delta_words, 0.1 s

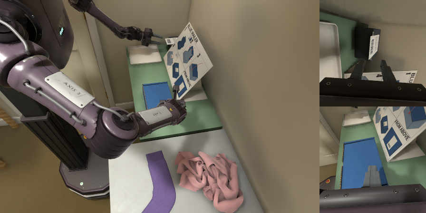R 82 716 582, -5 62 79, 100 0 7, 0. L 35 751 1158, 93 31 19, 30 -95 7, 39. Base. Camera 855, 4 80 61, 100 -5 0

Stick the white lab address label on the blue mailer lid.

R right 0 L right 25 down 9 away 5 tipaway 1 B500500500
